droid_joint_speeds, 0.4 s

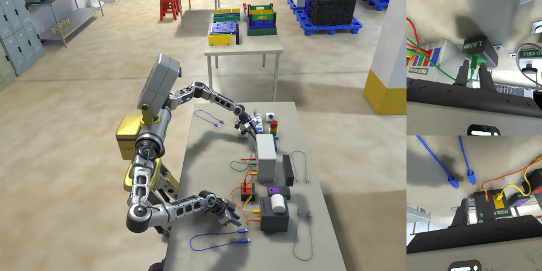R joints 61 84 -79 121 54 -45 41, 454 -339 89, 60 10 -79, -17 99 0, 26. L joints 76 59 -95 83 108 -29 -31, 585 271 72, 55 -47 -69, 64 76 0, 23. Torso joints 395. Base. Camera 442 -1187 1208, -10 79 -60, 99 8 -7

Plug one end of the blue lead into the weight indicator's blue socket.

[-0.01, -0.01, -0.01, -0.01, -0.02, 0.01, 0.01, 0.76, 0.42, 0.63, -0.02, 0.67, -0.45, -0.56, 0.53, 0.70, 0.000, 0.000, 0.000, 0.000]
